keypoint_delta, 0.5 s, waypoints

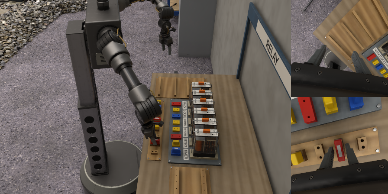R 21 1220 1215, 31 95 -3, -9 0 -100, 32. L 124 988 1879, 9 99 5, 49 0 -87, 71. Base. Camera 1255, -2 60 80, 100 3 0

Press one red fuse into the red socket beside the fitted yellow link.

R500503500497500476502500524 L500500500 B500500500
